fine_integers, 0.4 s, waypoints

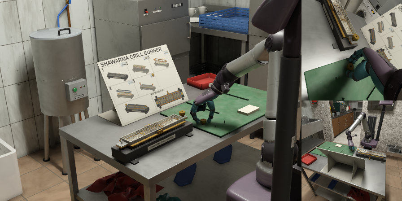R 511 -92 33, 0 0 -100, 69 72 0, 31, tips 15 23 124, 24 70 126, 7 69 125, -10 40 66, -21 40 59. Base. Camera -659 1035 751, 75 -55 -36, -60 -80 -5
51086,-9151,3311,-11769,-29121,-19,3139,1453,2342,12411,2402,7019,12551,663,6943,12487,-986,4012,6601,-2112,3954,5915,0,0,0

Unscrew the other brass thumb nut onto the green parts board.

51067,-9070,6292,-11593,-29248,24,3384,1453,2242,12411,2403,7075,12559,663,7143,12487,-990,4002,6594,-2085,3958,5926,-56,19,0
